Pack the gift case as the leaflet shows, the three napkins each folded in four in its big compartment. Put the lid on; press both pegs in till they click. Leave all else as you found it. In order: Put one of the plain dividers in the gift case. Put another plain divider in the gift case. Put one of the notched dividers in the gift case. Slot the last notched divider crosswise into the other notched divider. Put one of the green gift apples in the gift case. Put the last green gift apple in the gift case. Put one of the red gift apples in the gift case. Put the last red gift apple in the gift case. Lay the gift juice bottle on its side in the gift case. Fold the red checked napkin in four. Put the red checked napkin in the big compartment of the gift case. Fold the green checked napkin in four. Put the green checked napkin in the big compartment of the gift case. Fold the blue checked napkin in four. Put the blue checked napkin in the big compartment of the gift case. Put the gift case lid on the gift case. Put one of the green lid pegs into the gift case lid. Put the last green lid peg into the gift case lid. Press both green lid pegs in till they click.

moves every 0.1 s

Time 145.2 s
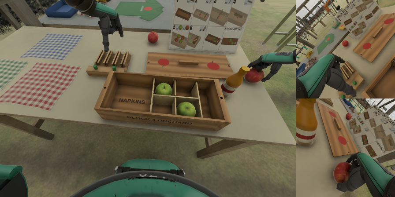C556 R636605353500600500438500578046t515505625i515587626m506544572r490540564l479539558e624549259 L471563358500600500461500408065t515507624i515399625m506456574r490460566l478461559e397528281 E503549

Rm500500497r500500497l501500497
Rt500516499i501484499m500500497r500500497
Ri501483499m500500497r500500497l501501498
Rm500500497r500500497l500500498
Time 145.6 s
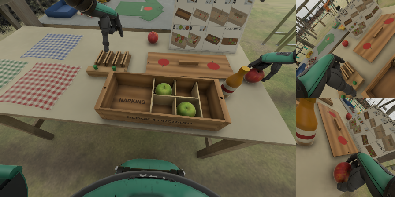C556 R636605352500600500438500578045t515506625i515587626m506544568r490540561l479540555e624549259 L471563358500600500461500408065t515507624i515399625m506456574r490460566l478461559e397528281 E503549

Rm500500497r500500497l500500498
hold
Rm500500497r500501498l500501498
hold
hold
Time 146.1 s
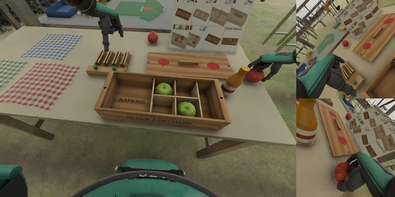C556 R636605352500600500438500578045t515506625i515586626m506544564r490541558l479540552e624549259 L471563358500600500461500408065t515507624i515399625m506456574r490460566l478461559e397528281 E503549

R500499500m500501499r499501499l500501499
R500496500
R500493500
R500489500m500501499r500501499l500501499
R500487499
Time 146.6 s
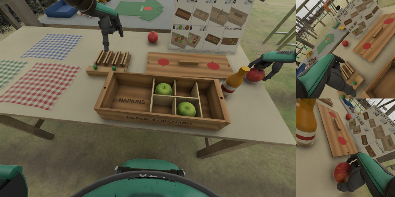C556 R636603352500600500438500578045t515506625i515586626m506545563r490542557l478541551e624548259 L471563358500600500461500408065t515507624i515399625m506456574r490460566l478461559e397528281 E503549

R500487499
R500490500
R500493501
R499496500
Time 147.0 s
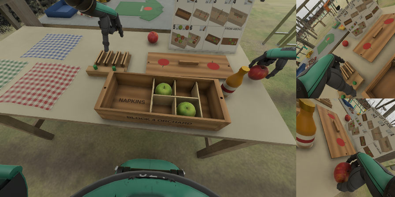C556 R637600352500600500438500578046t515506625i515586626m506545562r490542556l478542551e625547258 L471563358500600500461500408065t515507624i515399625m506456574r490460566l478461559e397528281 E503549

hold
hold
R500499500
hold
hold
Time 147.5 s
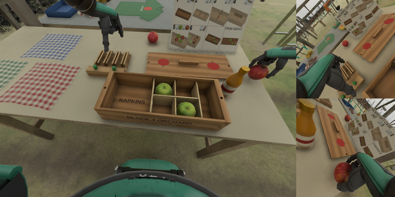C556 R636599352500600500438500578046t515506625i515586626m506545562r490542556l478542551e625547258 L471563358500600500461500408065t515507624i515399625m506456574r490460566l478461559e397528281 E503549

R499495500
R498490500
R497482501
R496476502
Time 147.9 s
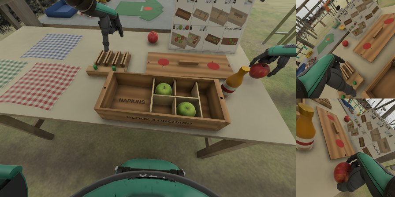C556 R636596353500600500438500578046t515506625i515586626m506545562r490542556l478542551e625546258 L471563358500600500461500408065t515507624i515399625m506456574r490460566l478461559e397528281 E503549

R495469503
R494465503
R493463504
R491463504500501501500
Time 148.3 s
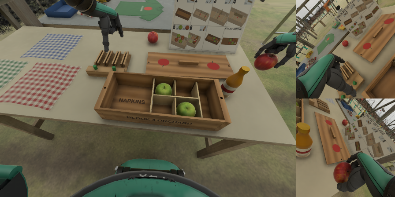C556 R634583354500600500438500578046t515506625i515586626m506545562r490542556l478542551e625542259 L471563358500600500461500408065t515507624i515399625m506456574r490460566l478461559e397528281 E503549

R487466503500503500500
R482468502500505500500e504488495
R475472500500508500500
R469475499500511501500
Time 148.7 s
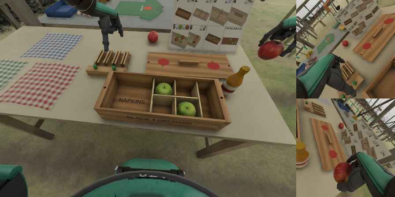C556 R627571355500600500443500582046t515506625i515586626m506545562r490542556l478542551e626538257 L471563358500600500461500408065t515507624i515399625m506456574r490460566l478461559e397528281 E503549

R464478499500513501500
R462478499500514500500
R462480498500515500500
R462483496500516501500
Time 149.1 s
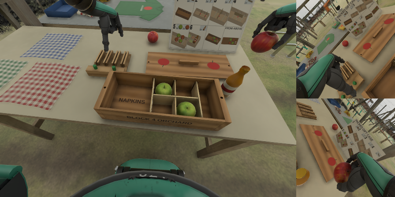C556 R612562354500600500460500592046t515506625i515586626m506545562r490542556l478542551e628536253 L471563358500600500461500408065t515507624i515399625m506456574r490460566l478461559e397527281 E503549

R464489494500516501500
R465493492500517501500
R466497489500518500500
R466500488500518500500
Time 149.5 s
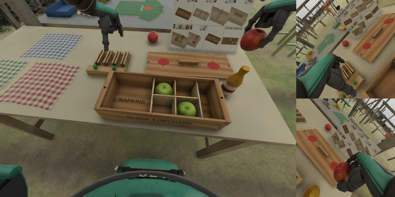C556 R598560351500600500482500598046t515506625i515586626m506545562r490542556l478542551e629535251 L471563358500600500461500408065t515507624i515399625m506456574r490460566l478461559e397527281 E503549

R466502487500518500500
R466502487499519501500
R466502487499519501500
R466502487500519501500e494498514
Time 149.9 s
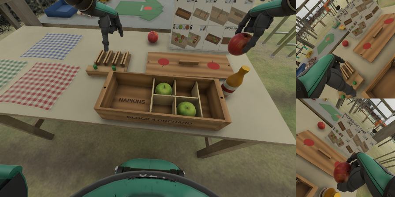C556 R585561346499600500508500600046t515506625i515586626m506545562r490542556l478542551e628536254 L471563358500600500461500408065t515507624i515399625m506456574r490460566l478461559e397527281 E503549

R466502487500518500500e492499518
R466502487500518500500e490499521
R467504487499518500500e487502526
R467504486499518500500e485500527
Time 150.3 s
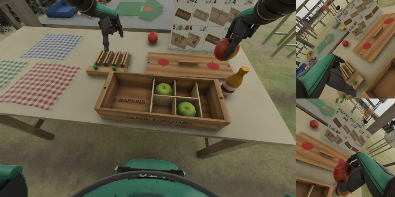C556 R571562341500600500533500595046t515506625i515586626m506545562r490542556l478542551e624536262 L471563358500600500461500408065t515507624i515399625m506456574r490460566l478461559e397528281 E503549

R468507485499518500500
R469507484500518500500
R471512481500517501500
R472513480500516501500e480500523
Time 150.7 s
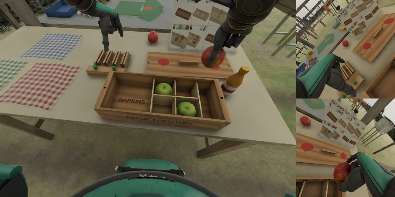C556 R559566334499600501555500584046t515506625i515586626m506545562r490542556l478542551e618537272 L471563358500600500461500408065t515507624i515399625m506456574r490460566l478461559e397528281 E503549

R472514480499516500500e480493523
R472513481499516500500e478487523
R474515483499515500500e479487521
R478515486500513500500e482486517
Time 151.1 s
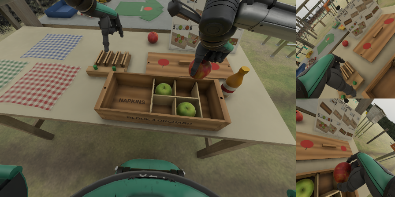C556 R548572327499600500572500570046t515506625i515586626m506545562r490542556l478542551e610534280 L471563358500600500461500408065t515507624i515399625m506456574r490460566l478461559e397528281 E503549

R485516489500509500500e486487512
R491515493500506500500e491489507
R496514496e496493503
R499513499e497494501
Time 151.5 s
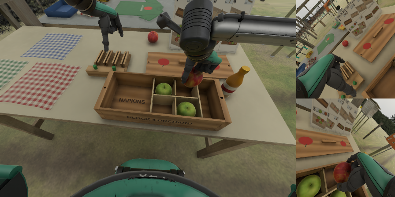C556 R544578324500600500578500563046t515506625i515586626m506545562r490542556l478542551e605529284 L471563358500600500461500408065t515507624i515399625m506456574r490460566l478461559e397527281 E503549

R500510500e499497500
R500505500e501495499
R500502500
hold
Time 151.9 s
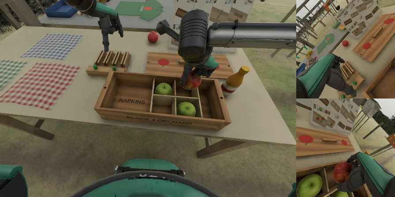C556 R544581324500600500578500563046t515506625i515586626m506545562r490542556l478542551e605528284 L471563358500600500461500408065t515507624i515399625m506456574r490460566l478461559e397528281 E503549

hold
hold
R500502499e499496500
R500505499e499496500
R500509499e500497500
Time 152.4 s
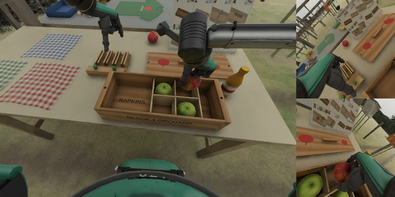C556 R544583324500600500578500563046t515506625i515586626m506545562r490542556l478542551e605527284 L471563358500600500461500408065t515507624i515399625m506456574r490460566l478461559e397528281 E503549

R500511500e498498501
R500513500e498497501
R500512500e498496501
R500510499e498496501
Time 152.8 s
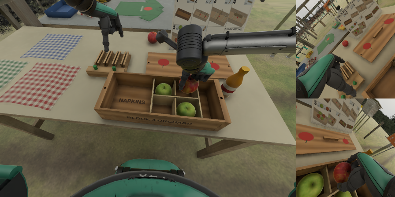C556 R544588324500600500578500563046t515506625i515586626m506545562r490542556l478542551e604526284 L471563358500600500461500408065t515507624i515399625m506456574r490460566l478461559e397528281 E503549

R500508499e498496501
hold
hold
hold
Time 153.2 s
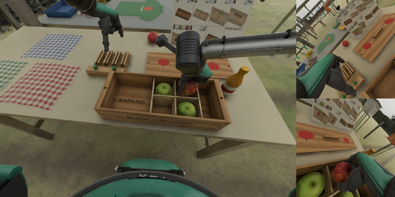C556 R544590324500600500578500563046t515506625i515586626m506545562r490542556l478542551e604525284 L471563358500600500461500408065t515507624i515399625m506456574r490460566l478461559e397528281 E503549

hold
R500500500
R500501500t499516500i502484499r500501500
R500503500
R500504500
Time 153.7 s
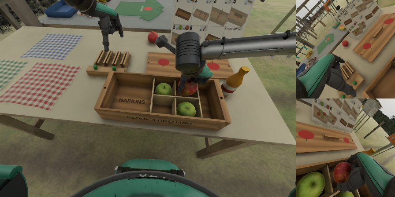C556 R544591324500600500578500563046t514505625i516586626m506545562r490543556l478542551e604525285 L471563358500600500461500408065t515507624i515399625m506456574r490460566l478461559e397528281 E503549

R500505500
R500505500
R500505499t501517499
R500505499
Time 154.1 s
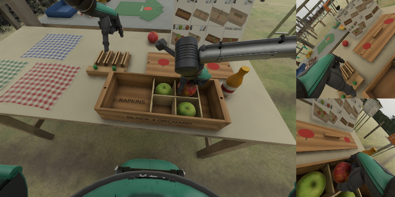C556 R544593324500600500578500563046t513505625i516586626m506545562r490543556l478542551e604526285 L471563358500600500461500408065t515507624i515399625m506456574r490460566l478461559e397528281 E503549

R500505500
R500505500
R500505500t502516500
R500505500
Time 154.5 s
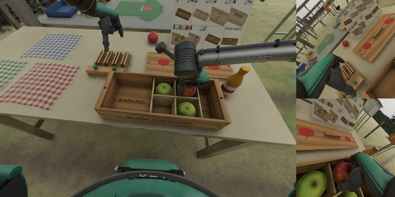C556 R544596324500600500578500563046t514505625i516586626m506545562r490543556l478542551e603528285 L471563358500600500461500408065t515507624i515399625m506456574r490460566l478461559e397528281 E503549

R500505500
R501505500
R501505499
R500505500
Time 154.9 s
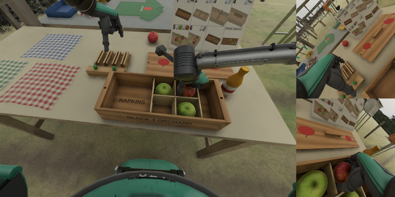C556 R544598324500600500578500563046t515505625i516586626m506545562r490543556l478542551e603529285 L471563358500600500461500408065t515507624i515399625m506456574r490460566l478461559e397528281 E503549

R499505500
R500505500
R500505499
R500505499
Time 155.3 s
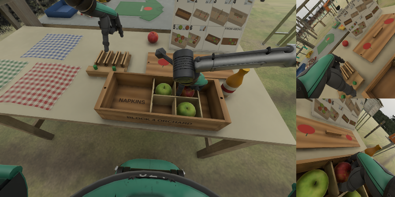C556 R544600324500600500578500563046t515505625i516586626m506545562r490543556l478542551e603530286 L471563358500600500461500408065t515507624i515399625m506456574r490460566l478461559e397528281 E503549

R500505500
R500505500
R500505500e499499501
R500504499t502517500i500485499
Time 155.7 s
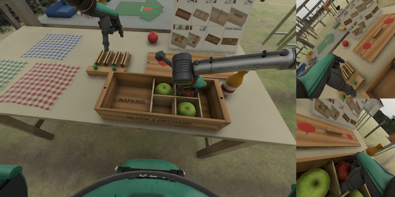C556 R544603324500600500578500563046t515505625i516586626m506545562r490543556l478542551e602531286 L471563358500600500461500408065t515507624i515399625m506456574r490460566l478461559e397528281 E503549

R500503500
hold
hold
hold
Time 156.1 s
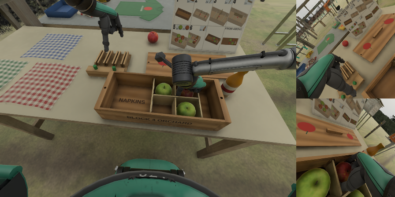C556 R544604324499600500578500563046t516506625i515587625m506545562r490543556l478542551e602531286 L471563358500600500461500408065t515507624i515399625m506456574r490460566l478461559e397528281 E503549

hold
hold
R500501499t500508500i501492500
Rt500499500i500499500
Ri500501500
Rt500498500i500501500
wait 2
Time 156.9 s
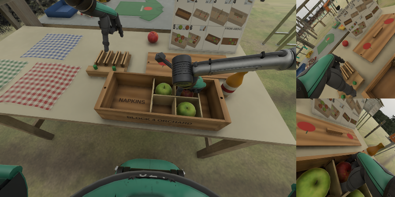C556 R544604324499600500578500563049t516503625i515589625m506545562r490543556l478542551e602531286 L471563358500600500461500408065t515507624i515399625m506456574r490460566l478461559e397528281 E503549

R500498500
R500497500
R500494500
R500492500
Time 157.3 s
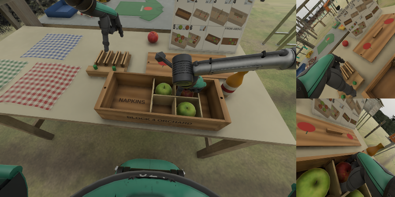C556 R544603324500600500578500563049t516503625i515589625m506545562r490543556l478542551e602530286 L471563358500600500461500408065t515507624i515399625m506456574r490460566l478461559e397528281 E503549

R500487500
R500483500
R500478500t501500500
R500474499t500500499i500502500m500499505r500499502l500498504
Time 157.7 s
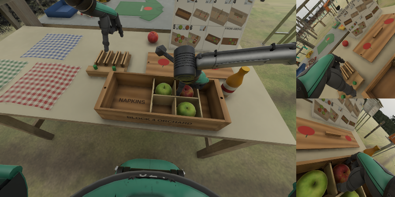C556 R544597324499600500578500563049t516503625i515589625m506545562r490543556l478542551e603528285 L471563358500600500461500408065t515507624i515399625m506456574r490460566l478461559e397528281 E503549

R501469500500499500500m500498507r500498506l500499503e504484495
R502466500500497500500t499499500i500502500m500498507r500499504l501498506
R504465500500493500500m500500506l501499503
R506466499499490499500t499499500m500500505r500500502l500500503
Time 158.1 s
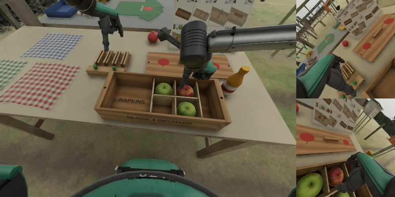C556 R545584324499600500575500566050t516503625i515591625m506543571r490541561l479539556e606522282 L471563358500600500461500408065t515507624i515399625m506456574r490460566l478461559e397528281 E503549

R508466499500487499500l500500502
R510467499500484500500t499499500r500499505l500499503
R511468499500482500500r500500502l500500502
R511469499500482500500r500499502l501500501e519490474
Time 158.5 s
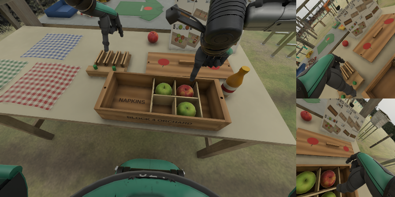C556 R548571323500600500560500580051t515502625i515591625m506543574r490541565l478539559e614518274 L471563358500600500461500408065t515507624i515399625m506456574r490460566l478461559e397528281 E503549

R511473500500482499500t500505500i500495500e520493474
R512478500500482500500t500501500i500499500
R513485501500482500500t500501500i500497500
R514492501500482500500t500500499i500501500
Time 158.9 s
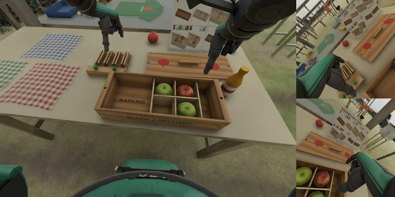C556 R553562324500600500538500593048t515503625i515589625m506543574r490540566l479539559e621518264 L471563358500600500461500408065t515507624i515399625m506456574r490460566l478461559e397528281 E503549

R514495502500482500500t500501500
R514497501500482500500i501500500
R514498501500482500500t500501500i500499500
R514498501500482500500t500502500
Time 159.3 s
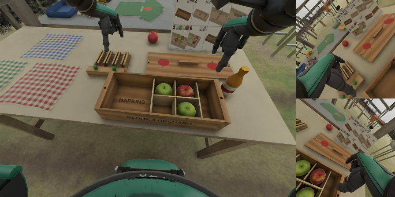C556 R558561324500600500513500599047t515505625i515588625m506543574r490540566l479539559e627522254 L471563358500600500461500408065t515507624i515399625m506456574r490460566l478461559e397528281 E503549

R514498502500482500500t500504500i500495500
R514498502500483500500t500501500i500499500
R514498502500483500500t500503500i500496500
R514498501500482500500t500499500i500501500
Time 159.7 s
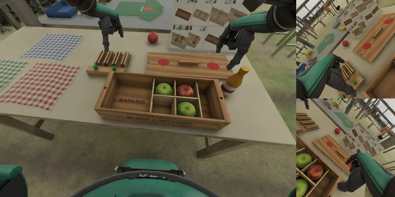C556 R564560325500600500489500599042t515507625i515585625m506543574r490540566l479539559e630526246 L471563358500600500461500408065t515507624i515399625m506456574r490460566l478461559e397528281 E503549

R514497501500482500500t501500500
R514498501500482500500t500499500i500501500
R514498502501482500500t500501500
R514498502500482500500t500502500i500499500
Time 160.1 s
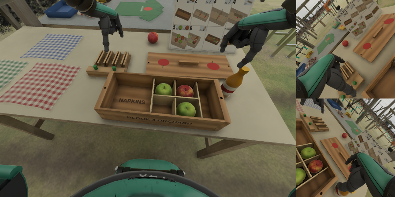C556 R569559326500600500465500594043t515507625i515586625m506543574r490540566l479539559e632528240 L471563358500600500461500408065t515507624i515399625m506456574r490460566l478461559e397528281 E503549

R514497502500482499500t500503500i500496500
R513498501500482499500t500501500i500498500
R513498501500482500500t500502500i500497500
R514498501500482500500t500508500i500492500m500500498r500501498l500500498
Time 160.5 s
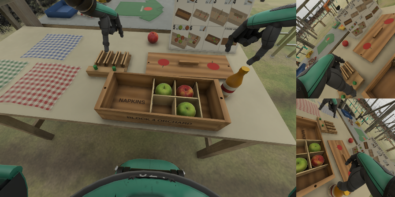C556 R575558326500600500443500582039t515509625i515583625m506543574r490540566l479539559e632529238 L471563358500600500461500408065t515507624i515399625m506456574r490460566l478461559e397528281 E503549

R514498502500482500500t500501500i500498500m500500501r500500501l500500501
R514498502500482500500t500499500i500502500m500500501r500500501l500500501
R513498502500482500500
R513498501500482500500t500500499i500501500
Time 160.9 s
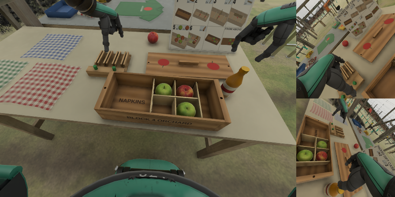C556 R580558327500600500424500565037t515511625i515582625m506543574r490540566l479539560e632529240 L471563358500600500461500408065t515507624i515399625m506456574r490460566l478461559e397528281 E503549

R513498501500482499500t500501500
R514498501500482499500i500499500
R514498502500482500500t500501500e498495511
R514498502500482500500e498495511
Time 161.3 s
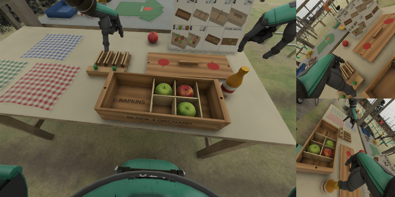C556 R586557328500600500410500544036t515512624i515581625m506543574r490540566l479539560e631529243 L471563358500600500461500408065t515507624i515399625m506456574r490460566l478461559e397528281 E503549

R513498502500482500500t500505500i500495500m500500499r500500499l500500499e497495513
R513499501500482499500t500501500i500499500m500501500r499500500l500500499e497497514
R512498501500484499500m500501500l501500500e496496513
R510498501500486500500m500500501r500500501l500500501
